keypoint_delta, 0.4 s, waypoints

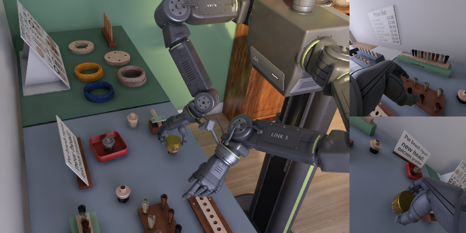R 39 787 892, -1 100 0, -100 -1 7, 58, tips 13 4 104, 17 75 106, 4 75 105, -11 75 102, -23 76 91. L 75 677 596, -52 84 16, 29 -1 96, 29, tips 13 -11 104, 13 -68 105, 5 -36 62, -9 -34 55, -18 -33 50. Base. Camera 1707, 3 60 80, 100 -6 0

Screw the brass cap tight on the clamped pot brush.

R501500501470500568533501431t500500500i500501500m500500500r500500500l500500500 L500500500499500495502499504t500500500i500500500m500499499r500500500l500500499 B500500500
